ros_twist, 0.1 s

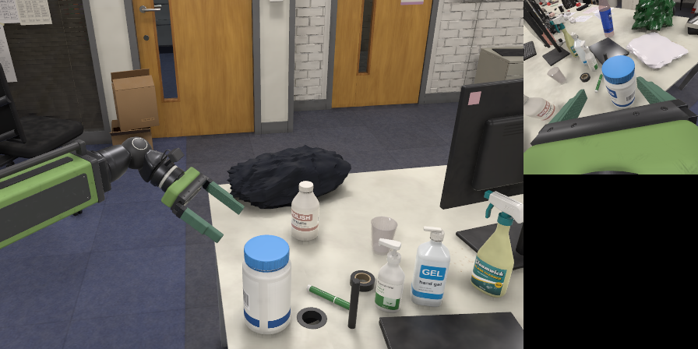R 316 -568 235, -39 -75 -53, -89 46 0, 110. Camera -613 -529 837, 88 -11 -46, -13 -99 -1

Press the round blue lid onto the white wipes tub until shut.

twist: {linear: {x: 0.000, y: 0.000, z: 0.000}, angular: {x: 0.00, y: 0.00, z: 0.00}}
gripper: {position: 0.110}
